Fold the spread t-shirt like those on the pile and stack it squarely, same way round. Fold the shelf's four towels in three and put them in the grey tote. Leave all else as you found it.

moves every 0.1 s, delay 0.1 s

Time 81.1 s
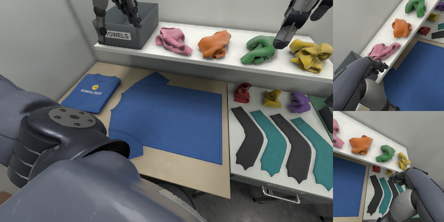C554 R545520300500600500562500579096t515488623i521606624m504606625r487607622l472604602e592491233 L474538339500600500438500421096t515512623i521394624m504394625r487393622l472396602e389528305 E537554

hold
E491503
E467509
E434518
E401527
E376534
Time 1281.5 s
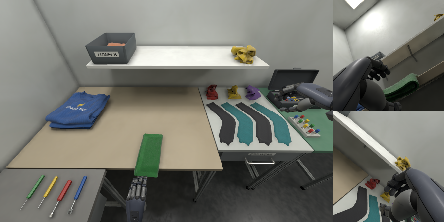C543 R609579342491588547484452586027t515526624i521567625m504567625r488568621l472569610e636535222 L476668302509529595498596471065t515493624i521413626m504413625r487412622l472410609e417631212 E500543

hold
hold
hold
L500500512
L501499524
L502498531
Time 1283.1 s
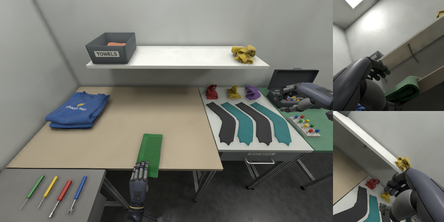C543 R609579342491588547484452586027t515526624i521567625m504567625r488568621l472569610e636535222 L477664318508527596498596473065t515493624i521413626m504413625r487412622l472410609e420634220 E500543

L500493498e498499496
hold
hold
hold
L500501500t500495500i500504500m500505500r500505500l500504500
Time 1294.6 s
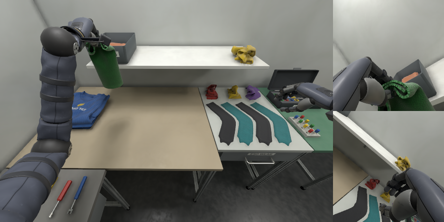C543 R609579342491588547484452586027t515526624i521567625m504567625r488568621l472569610e636535222 L434539393493566575507575434003t515466625i522449626m503448626r487452622l472451609e414592303 E500543

hold
hold
hold
L500499500
R500496500e500496500 L500496500e500496501
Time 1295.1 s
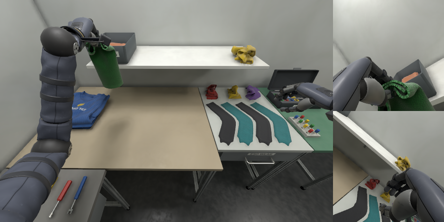C543 R609579342491588547484452586027t515526624i521567625m504567625r488568621l472569610e636535222 L434539393493566575507575434003t515466625i522449626m503448626r487452622l472451609e414592303 E500543

R500491500e500490500 L500490499e500490500
R500485499e500484500 L500485499e500484500
R499480499e500481500 L500480499e500480500
R500475499e500479499 L499476500e501476502
R500472500e500477499 L499473500e501474503
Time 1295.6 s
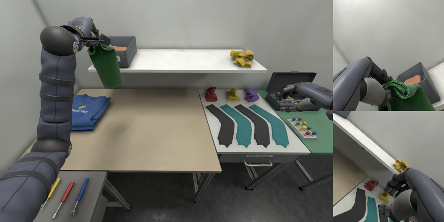C543 R609578342491588547484452586027t515526624i521567625m504567625r488568621l472569610e636536222 L434538393493566575507575434003t515466625i522449626m503448626r487452622l472451609e414593304 E500543

R500476500e500478500 L500476500e501476502
R500480500e500479500 L500479500e500478500
R500480500e500479500 L500480500e500479500
R500478500e500479500 L500479499e500479500
R500478500e500479500 L500478499e500478500
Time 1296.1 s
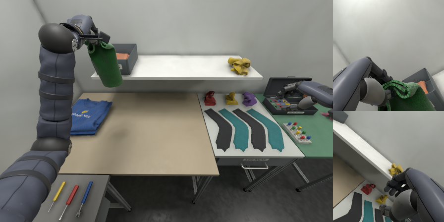C543 R609577342491588547484452586027t515526624i521567625m504567625r488568621l472569610e636536221 L434537393493566575507575434003t515466625i522449626m503448626r487452622l472451609e414592304 E500543

R500478500e500478500 L500478499e500478500
R500479499e500478500 L500479500e500478500
R500479500e500478500 L500479500e500478500
R500478500e500478500 L500478500e500478501
R500480500e500480500 L500480500e500480500
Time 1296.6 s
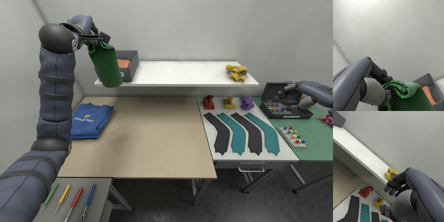C543 R609577342491588547484452586027t515526624i521567625m504567625r488568621l472569610e636536221 L434537393493566575507575434003t515466625i522449626m503448626r487452622l472451609e414592304 E500543

R500481500e500480500 L499481500e500480500
R500481500e500480500 L500481499e500480500
R500480499e500480500 L500480499e500480500
R500480499e500480500 L500480500e500480500
R500482500e500481500 L500482500e500481499
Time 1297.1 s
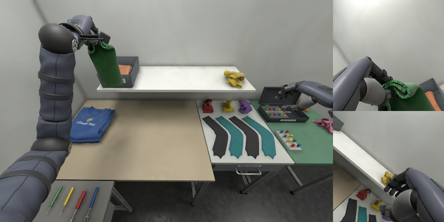C543 R609577342491588547484452586027t515526624i521567625m504567625r488568621l472569610e636536221 L434537393493566575507575434003t515466625i522449626m503448626r487452622l472451609e414592304 E500543

R500487500e501483501 L500487500e500485498
R500493500e500490501 L500493500e500492498
R499498500
hold
hold
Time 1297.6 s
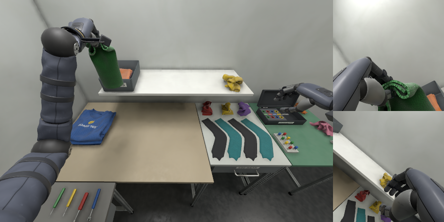C543 R609579342491588547484452586027t515526624i521567625m504567625r488568621l472569610e636535222 L434539393493566575507575434003t515466625i522449626m503448626r487452622l472451609e414592303 E500543

hold
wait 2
B503500500
B511500500
B523500500
B535500501
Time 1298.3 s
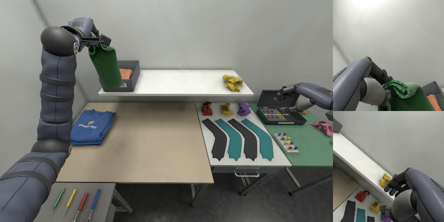C543 R609578342491587548484451586027t515526624i521567625m504567625r488568621l472569610e636535223 L434538394493566575507575435003t515466625i522449626m503448626r487452622l472451609e414592305 E500543

B546500501
L499504508 B554500501
B560500501
B563500501
B563500501
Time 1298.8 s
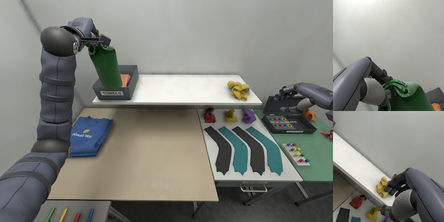C543 R609579342491588547484452586027t515526624i521567625m504567625r488568621l472569610e636535221 L434539393493566575507575434003t515466625i522449626m503448626r487452622l472451609e414592303 E500543

B560500501
B556500501
B549500500
B540500500
B529500500
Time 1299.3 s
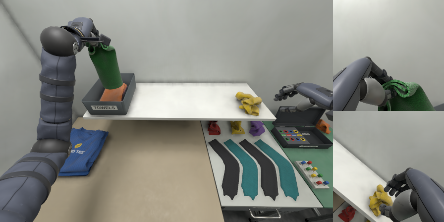C543 R609579341491588547484452586027t515526624i521567625m504567625r488568621l472569610e636535221 L434539393493566575507575434003t515466625i522449626m503448626r487452622l472451609e414592302 E500543

B517500501
hold
hold
hold
hold
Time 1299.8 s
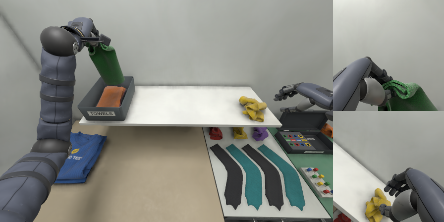C543 R609579342491588547484452586027t515526624i521567625m504567625r488568621l472569610e636535221 L434539393493566575507575434003t515466625i522449626m503448626r487452622l472451609e414592303 E500543

hold
hold
hold
hold
hold
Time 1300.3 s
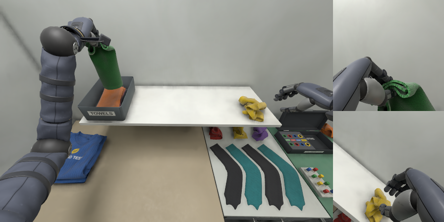C543 R609579341491588547484452586027t515526624i521567625m504567625r488568621l472569610e636535221 L434539393493566575507575434003t515466625i522449626m503448626r487452622l472451609e414592303 E500543

hold
hold
hold
hold
hold
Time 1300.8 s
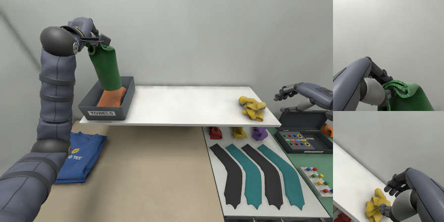C543 R609579342491588547484452586027t515526624i521567625m504567625r488568621l472569610e636535222 L434539393493566575507575434003t515466625i522449626m503448626r487452622l472451609e414592303 E500543

hold
hold
hold
hold
hold
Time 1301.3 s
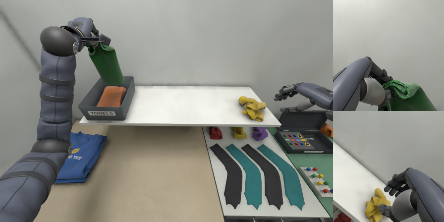C543 R609579342491588547484452586027t515526624i521567625m504567625r488568621l472569610e636535222 L434539393493566575507575434003t515466625i522449626m503448626r487452622l472451609e414592304 E500543

hold
hold
hold
hold
hold
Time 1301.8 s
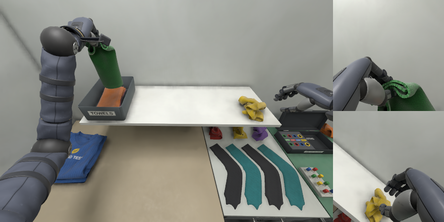C543 R609579342491588547484452586027t515526624i521567625m504567625r488568621l472569610e636535222 L434539393493566575507575434003t515466625i522449626m503448626r487452622l472451609e414592304 E500543

hold
hold
hold
hold
hold
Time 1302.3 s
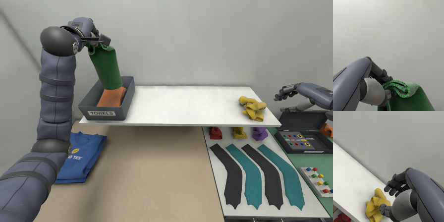C543 R609579342491588547484452586027t515526624i521567625m504567625r488568621l472569610e636535222 L434539393493566575507575434003t515466625i522449626m503448626r487452622l472451609e414592303 E500543

hold
hold
hold
hold
hold
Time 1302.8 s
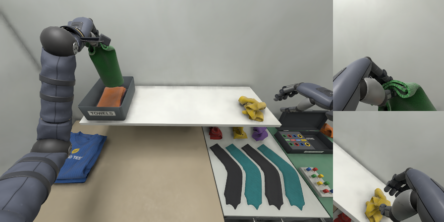C543 R609579342491588547484452586027t515526624i521567625m504567625r488568621l472569610e636535222 L434539393493566575507575434003t515466625i522449626m503448626r487452622l472451609e414592303 E500543

hold
hold
hold
hold
hold
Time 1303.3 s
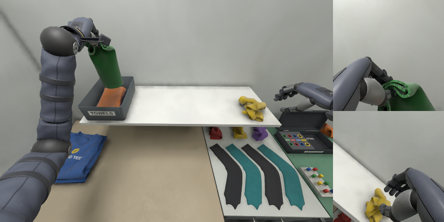C543 R609579342491588547484452586027t515526624i521567625m504567625r488568621l472569610e636535222 L434539393493566575507575434003t515466625i522449626m503448626r487452622l472451609e414592303 E500543

hold
hold
hold
hold
hold
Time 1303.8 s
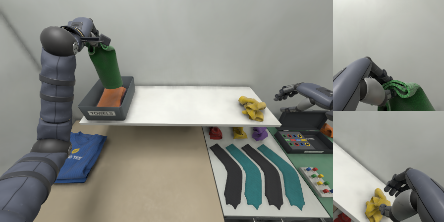C543 R609579342491588547484452586027t515526624i521567625m504567625r488568621l472569610e636535222 L434539393493566575507575434003t515466625i522449626m503448626r487452622l472451609e414592304 E500543

hold
hold
hold
hold
hold
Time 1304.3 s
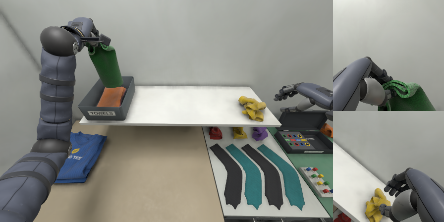C543 R609579342491588547484452586027t515526624i521567625m504567625r488568621l472569610e636535222 L434539393493566575507575434003t515466625i522449626m503448626r487452622l472451609e414592303 E500543

hold
hold
hold
hold
hold
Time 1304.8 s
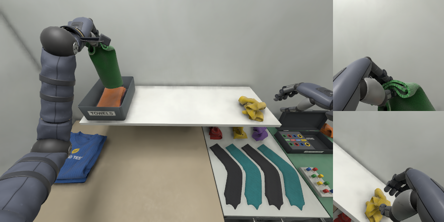C543 R609579342491588547484452586027t515526624i521567625m504567625r488568621l472569610e636535222 L434539393493566575507575434003t515466625i522449626m503448626r487452622l472451609e414592303 E500543

hold
hold
hold
hold
hold
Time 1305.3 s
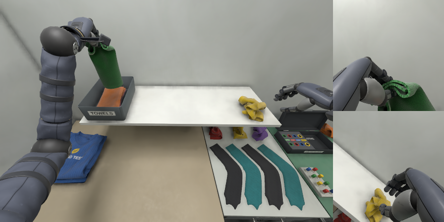C543 R609579342491588547484452586027t515526624i521567625m504567625r488568621l472569610e636535222 L434539393493566575507575434003t515466625i522449626m503448626r487452622l472451609e414592303 E500543

hold
hold
hold
hold
L498500502
